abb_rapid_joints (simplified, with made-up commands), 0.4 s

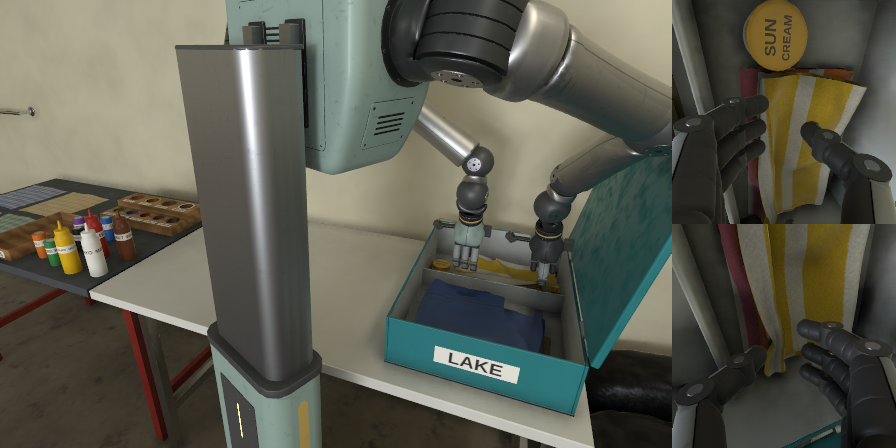R joints 69 32 -109 75 -38 -20 107, 623 -205 81, 35 6 -94, 87 35 34, 30, tips 0 -24 145, 23 20 146, 0 23 147, -23 21 147. L joints 73 -7 -122 63 -57 -21 4, 555 -26 83, 31 11 -94, 89 32 33, 30, tips 0 24 145, 23 -22 147, 0 -24 147, -23 -24 147. Torso joints 920. Base. Camera -410 -524 648, 62 67 -41, 73 -68 -1
T_ROB_R: MoveAbsJ [69.1,32.4,-109.5,75.0,-37.7,-20.3,106.8], v10, fine, tool0;
T_ROB_R: g_MoveTo 30.2;
T_ROB_R: Set_thumb [0.0,-24.5,144.7];
T_ROB_R: Set_index [23.0,20.2,146.1];
T_ROB_R: Set_middle [0.0,23.5,146.7];
T_ROB_R: Set_ring [-23.0,21.2,146.7];
T_ROB_L: MoveAbsJ [73.2,-7.1,-122.1,62.6,-57.3,-21.4,4.2], v10, fine, tool0;
T_ROB_L: g_MoveTo 30.2;
T_ROB_L: Set_thumb [0.0,24.3,145.0];
T_ROB_L: Set_index [23.0,-22.0,146.6];
T_ROB_L: Set_middle [0.0,-23.6,146.5];
T_ROB_L: Set_ring [-23.0,-23.9,146.7];
Set_torso [920.1];
Set_base [0.0,0.0,0.0];

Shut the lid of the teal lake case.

T_ROB_R: MoveAbsJ [72.1,33.1,-110.3,77.9,-41.4,-19.7,109.7], v50, fine, tool0;
T_ROB_R: g_MoveTo 40.6;
T_ROB_R: Set_thumb [0.0,-29.5,144.4];
T_ROB_R: Set_index [23.0,27.9,147.0];
T_ROB_R: Set_middle [0.0,27.8,146.8];
T_ROB_R: Set_ring [-23.0,28.3,146.8];
T_ROB_L: MoveAbsJ [75.0,-6.2,-119.8,65.2,-60.0,-19.7,5.4], v50, fine, tool0;
T_ROB_L: g_MoveTo 40.4;
T_ROB_L: Set_thumb [0.0,29.4,144.6];
T_ROB_L: Set_index [23.0,-28.2,146.7];
T_ROB_L: Set_middle [0.0,-28.5,146.7];
T_ROB_L: Set_ring [-23.0,-28.4,147.1];
Set_torso [918.8];
Set_base [-0.2,0.1,0.0];
